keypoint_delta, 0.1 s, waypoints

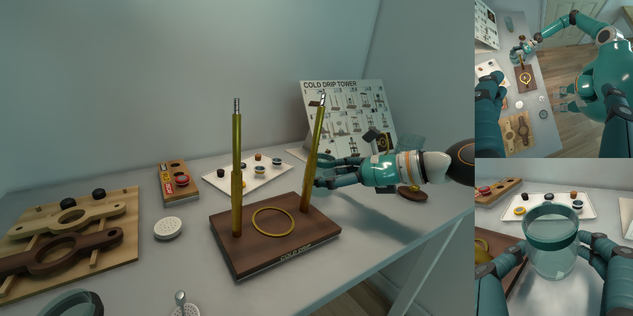R 200 223 402, -64 44 63, 70 0 71, 63, tips 0 -42 145, 12 38 146, -12 38 147. L -125 -329 164, 69 72 -6, 9 -17 -98, 126, tips 0 75 145, 12 -74 147, -12 -74 147. Base. Head -9 24. Camera 1052, 0 41 91, 100 0 0

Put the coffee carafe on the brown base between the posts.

R510466512508500510487500489t500518498i500486498m500485498 L499501500500498500502498500 B500500500 E499500
